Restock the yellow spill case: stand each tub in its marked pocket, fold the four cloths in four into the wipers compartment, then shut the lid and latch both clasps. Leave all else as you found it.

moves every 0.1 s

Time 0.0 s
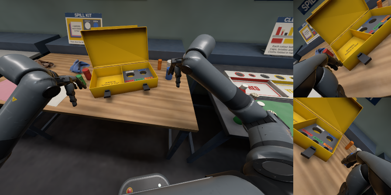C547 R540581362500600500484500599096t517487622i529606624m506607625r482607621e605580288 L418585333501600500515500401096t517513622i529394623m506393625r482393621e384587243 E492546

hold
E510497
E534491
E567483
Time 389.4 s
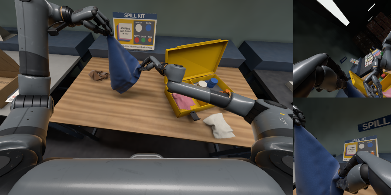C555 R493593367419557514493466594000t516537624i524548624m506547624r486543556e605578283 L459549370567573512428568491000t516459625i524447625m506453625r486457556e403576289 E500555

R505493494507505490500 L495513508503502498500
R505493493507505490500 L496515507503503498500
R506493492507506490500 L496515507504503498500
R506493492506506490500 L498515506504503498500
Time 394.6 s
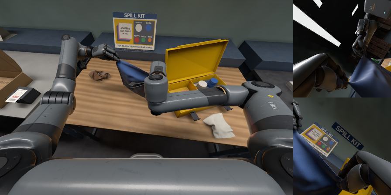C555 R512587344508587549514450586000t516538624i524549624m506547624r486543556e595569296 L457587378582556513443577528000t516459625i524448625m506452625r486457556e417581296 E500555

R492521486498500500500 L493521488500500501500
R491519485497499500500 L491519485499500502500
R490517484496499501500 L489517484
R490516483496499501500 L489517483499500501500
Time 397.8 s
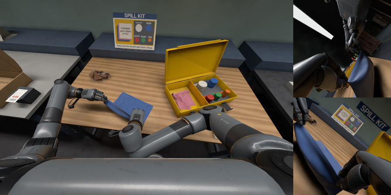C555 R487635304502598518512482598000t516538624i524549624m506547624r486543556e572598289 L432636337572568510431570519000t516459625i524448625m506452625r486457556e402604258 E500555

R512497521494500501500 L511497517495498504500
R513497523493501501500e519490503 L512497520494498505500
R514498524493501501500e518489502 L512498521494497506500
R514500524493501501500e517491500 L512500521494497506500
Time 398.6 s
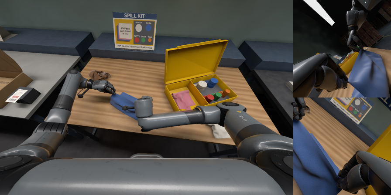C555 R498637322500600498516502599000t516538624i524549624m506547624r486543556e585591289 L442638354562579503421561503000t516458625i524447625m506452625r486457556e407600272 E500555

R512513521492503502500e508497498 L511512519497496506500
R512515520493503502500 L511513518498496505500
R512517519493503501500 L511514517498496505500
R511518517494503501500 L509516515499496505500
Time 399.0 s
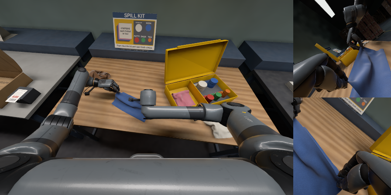C555 R503644332497599485520515597000t516538624i524549624m506547624r486543556e588590289 L447645362554584503416554495000t516458625i524447626m506452625r486457556e412598278 E500555

R509518515495503501500 L508516514499496504500
R507517512495502501500 L507515511500496503500
R506515509496502501500 L505513508500497503500
R505513508497502501500 L504513507500498503500
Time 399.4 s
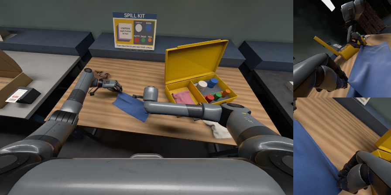C555 R506651337495598479524522595000t516538624i524549624m506547624r486543556e588591288 L449651367550586505414550491000t516458625i524447626m506452625r486457556e416597283 E500555

R505513508498501501500 L504512507500498502500
R505513508497501501500 L505512507500498502500
R505513507497502501500 L504511506500498503500
R504511506497502500500e498499502 L503510505500498502500
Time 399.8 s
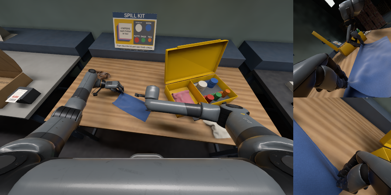C555 R508656340493597475525526593000t516538624i524549624m506547624r486543556e587592287 L451656369547588506413548489000t516458624i524447626m506452625r486457556e420595286 E500555

R504509505498501500500 L503508504500498501500
R502505503 L502504503500499501500
L500501501
hold
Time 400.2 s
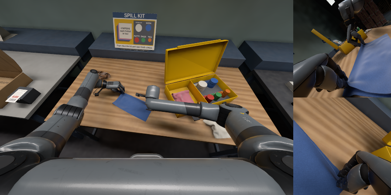C555 R509659341493596473526528593000t516538624i524549625m506547624r486543556e586592288 L452658370546588506413547487000t516458624i524447626m506452625r486457556e421594288 E500555

hold
hold
R501500500
hold
R501500500
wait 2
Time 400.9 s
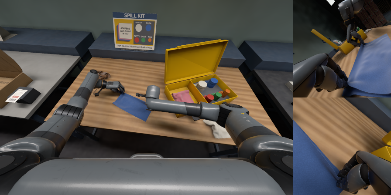C555 R509659341493596473526527593000t516538624i524549625m506547624r486543556e586592288 L452658370546588506413547487000t516458624i524447626m506452625r486457556e421594288 E500555

R501500500t502517494i499492497m500495496r500500501 L499499501t502483493i499509496m500507495r500500501
R501499501t501505497i500503500m500505499r500499505 L499498501t501496497i500498499m500496498r500501505
R501499501t501491499i501515500m500517500r500498508 L499497501t501512499i501490499m500483500r500503507
R501499501t501487500i502518500m500519500r500500507 L499498500t500517500i501485500m500482500r500501505
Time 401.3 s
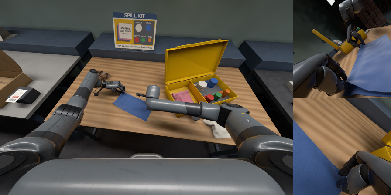C555 R509658342493596473526528593000t516537623i524554626m506554624r487541561e587592288 L451658371546588506412547487000t517459623i524443625m506445624r487459561e421594288 E500555

R501499501t501486501i502517499m500516501r500499505 L500498500t500518500i501487499m500485500r500500506
Rt500493501i501509500m500507501r500499503 L499498500t500509500i501494500m500494500r500500504
R500499501i500503500r500499502 L497497501
R500499501 L495496503
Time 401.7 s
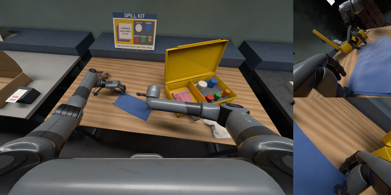C555 R510658342493596473526527593028t517525624i526569625m506569625r487540566e587591288 L450657371546588507412547487028t517475623i526431625m506431625r487460566e421594288 E500555

R501498502i500499500 L493496504
R502497503 L491495504
R503496505 L490493504500499500500
R504495506 L490492503
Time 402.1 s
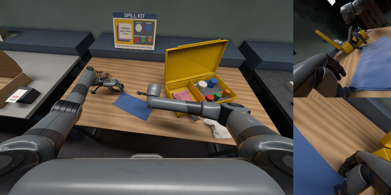C555 R511657344493596473526528593027t517525624i525568625m506569625r487540567e587591288 L446654373546588507413547487028t517475623i525431625m506431625r487460566e420590291 E500555

R504494506 L490491501500498501500
R503493505 L491491499500497501500
R502492503501499500500 L492491495500496501500
R502491501501497500500 L494490492499495502500
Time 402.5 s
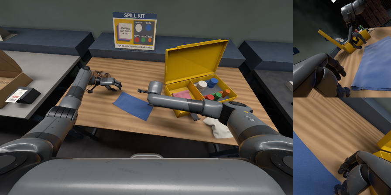C555 R512654346493596474525527593027t517525624i525568625m506569625r487540567e588589289 L442650372544589509413545482028t517475623i525431625m506431625r487460566e416594286 E500555

R503488500502496500500 L495488488499493503500e478516467
R502485500503496500500 L495485485499491503500
R502481499503495500500 L494482481499490503500
R503477498504493499500 L493480479499488503500
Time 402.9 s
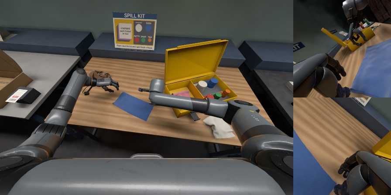C555 R513647346495597478518523596027t517525624i525568625m506569625r487540567e591587289 L440644365538592513414540469028t517475623i525431625m506431625r487460566e406600270 E500555

R503472498505491499500e513486501 L493479478499488503500
R503470499505491499500e514484501 L493478479499488503500
R505470499505491500500e513485500 L494479481498488503500
R507471499505491500500e516485497 L496482482498487503500
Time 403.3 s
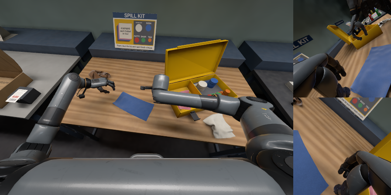C555 R515634345499599485504515599027t517525624i525568625m506569625r487540567e597581289 L437634357531594517419535453028t517475623i525431625m506431625r487460566e398602253 E500555

R511472500505490499500 L498485484498487503500
R516474502505491499500 L499486486498488502500
R522481504504492500500 L502488488497488502500
R526487506502493500500 L503490490497487502500
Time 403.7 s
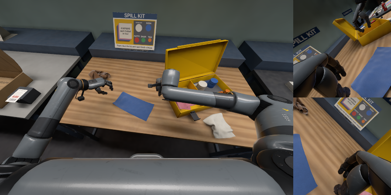C555 R521625346501600492493508599027t517525624i525568625m506569625r487540567e606574285 L437629351525595519427531439028t517475623i525431625m506431625r487460566e395601242 E500555

R529491507502494500500 L504491491497487502500
R530494507502495501500 L504492491497487502500
R531496507501496501500 L504492491497487501500
R530495508501496500500 L504492491497488501500
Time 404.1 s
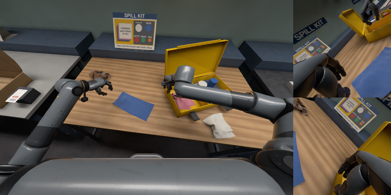C555 R536621350501600495484505599027t517525624i525568625m506569625r487540567e614568278 L438625347519596519442526423028t517475623i525431625m506431625r487460566e395602236 E500555

R530496508501496500500 L503492491497488502500
R530496508502496500500e514481484 L503492491497487502500
R531496507502496500500 L504491491497487502500
R530496507501496501500 L504491491498487502500
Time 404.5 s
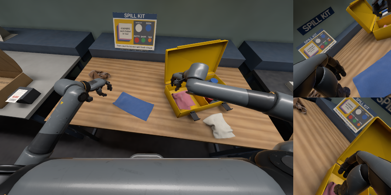C555 R549620353501600497478503597027t517525624i525568625m506569625r487540567e621560270 L440621343512598517457521412028t517475623i525431625m506431625r487460566e397604232 E500555

R530498507501496501500 L504492491497487502500
R530499508502496500500 L503492492497487501500
R529504509501497500500 L503491492497487501500
R527510509501497500500 L503491491497487502500
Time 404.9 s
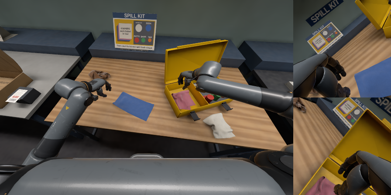C555 R561621357500600499472501596027t517525624i525568625m506569625r487540567e624555265 L441618339507599515475517405028t517475623i525431625m506431625r487460566e400607231 E500555

R522517509 L504491492497488502500
R518523509 L504492492497488502500
R514526508500500500500 L504492492497487502500
R511525507 L504492492497488501500
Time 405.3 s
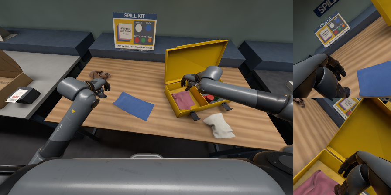C555 R569630361500600500471501596027t517525624i525568625m506569625r487540567e624558264 L442614335502599512493512401028t517475623i525431625m506431625r487460566e403609233 E500555

R509521506 L503493492497489501500
R507518505 L503493493498491501500
R506512503 L502495495498494501500
R504508502 L501497497498496501500
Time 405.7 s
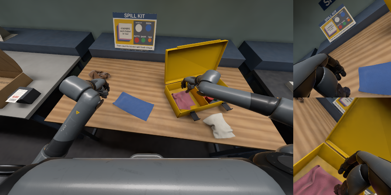C555 R572637363500600500471500596027t517525624i525568625m506569625r487540567e623562265 L443612333500600509505509401028t517475623i525431625m506431625r487460566e404610236 E500555

R501504501
hold
L500500500500500500500
hold
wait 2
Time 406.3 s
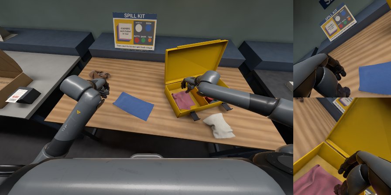C555 R572638363500600500471500596027t517525624i525568625m506569625r487540567e623563265 L443611333499600509506509401028t517475623i525431625m506431625r487460566e405610237 E500555

R500505500t500496500i500505500m500504500
R500511500t500490500i501510500m500510500
R500517499i501509500
R500520499
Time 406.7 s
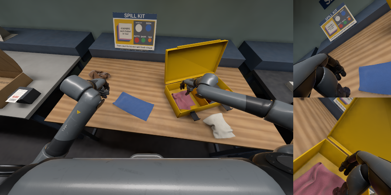C555 R572642363500600500471500596043t517517624i526577625m506577625r487540567e622565266 L444611333499600509506509401028t517475623i525431625m506431625r487460566e405610237 E500555

R501522499i500502500
R500522499
R500521499e496510502
R500519500
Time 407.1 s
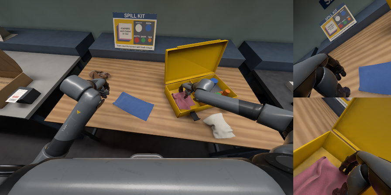C555 R572653363500600500471501596047t517515624i526579625m506579625r487540567e620570266 L443611333499600509506509401028t517475623i525431625m506431625r487460566e404610237 E500555

R500515500
R500511500
R500508500
R500507499
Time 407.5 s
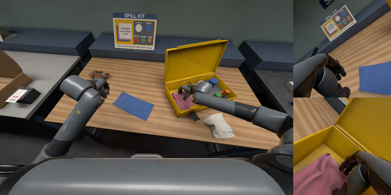C555 R572657363500600500471500596047t517515624i526579625m506579625r487540567e619573267 L443611333499600509506509401028t517475623i525431625m506431625r487460566e405610237 E500555

R500506499
R500506500
hold
Rm500501500
R501502500
